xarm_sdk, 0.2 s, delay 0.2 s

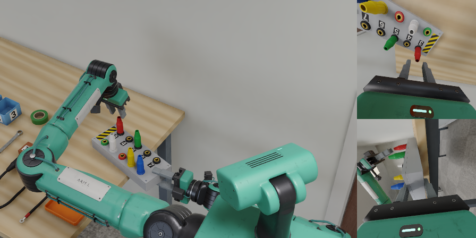R 417 473 22, 1 100 -1, 0 -1 -100, 40. L 519 666 142, 27 -3 -96, 10 100 -1, 32. Camera -701 -143 1438, 66 32 -68, 43 -90 0
right.set_servo_cartesian([417.4, 473.3, 21.8, -90.3, 0.0, -0.8])
right.set_gripper_position(308)
left.set_servo_cartesian([519.3, 665.6, 141.7, -179.5, 15.7, 174.6])
left.set_gripper_position(247)

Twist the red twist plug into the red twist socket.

right.set_servo_cartesian([416.8, 473.4, 23.5, -89.8, -0.2, -0.7])
right.set_gripper_position(229)
left.set_servo_cartesian([524.9, 667.7, 133.8, -179.6, 14.6, 174.5])
